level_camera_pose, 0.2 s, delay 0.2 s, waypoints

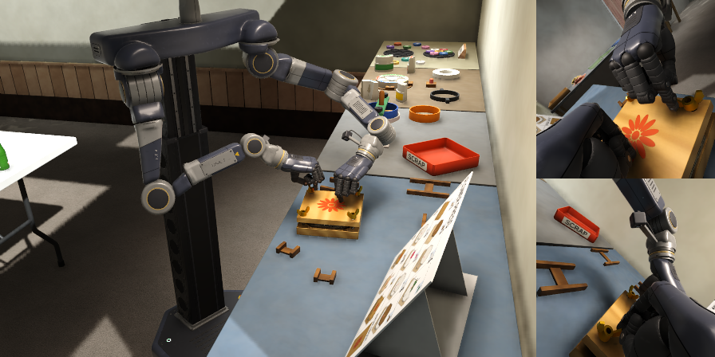R 105 723 1422, 34 94 2, 94 -34 5, 0, tips 21 44 80, 17 49 125, 6 44 75, -10 40 66, -22 39 60. L 178 739 1363, -19 97 -16, 71 25 66, 0, tips 21 -44 80, 19 -41 121, 6 -44 74, -10 -40 67, -22 -39 60. Base. Camera 1658, -2 44 90, 100 5 0
R526681605534594502594466505000t500500500i500500500m500500500r500500500l500500500 L544685591481597484571525566000t500500500i500500500m500500500r500500500l500500500 B500500500

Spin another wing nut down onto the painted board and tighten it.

R521681605534594502594465505000r500500501l500501500 L545687591483597484572524565000t501500500i500503498m500501500
